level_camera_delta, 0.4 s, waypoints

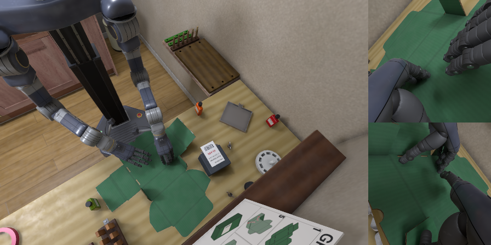R -197 937 249, 13 99 -3, 96 -13 -26, 96, tips 17 21 106, 27 143 96, 4 153 102, -18 145 98, -38 123 85. L -48 940 257, 2 100 -3, -37 3 93, 96, tips 14 15 122, 20 -100 126, 3 -108 123, -12 -104 122, -28 -102 104. Base. Camera 953, 7 90 42, 100 -7 0

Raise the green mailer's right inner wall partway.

R455458461499474493500t500500500i500500501m500500501 L496527507503501502493t501482505i500502501m501508503r500500500l500498500 B500500500
